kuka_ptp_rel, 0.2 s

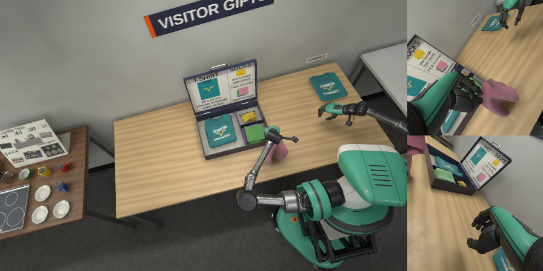R joints 78 57 -54 117 76 -61 12, 537 -106 955, 15 14 -98, 70 68 21, 29, tips 15 25 124, 20 69 125, 4 69 125, -13 69 122, -28 71 109. L joints 111 81 -65 124 99 -87 20, 432 259 1049, -8 4 -100, -90 43 9, 1, tips 19 -36 125, 26 -52 126, 5 -53 126, -13 -47 121, -28 -49 109. Torso joints 167. Base. Camera -97 583 2270, 48 4 -87, -21 -96 -16

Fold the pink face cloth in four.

R: PTP_REL {A1 -0.11, A2 0.20, A3 0.04, A4 0.18, A5 0.03, A6 0.09, A7 0.01}
R: GRIP(28.4)
L: PTP_REL {A1 -0.03, A2 -0.19, A3 0.10, A4 -0.16, A5 0.43, A6 0.07, A7 -0.81}
L: GRIP(0.0)
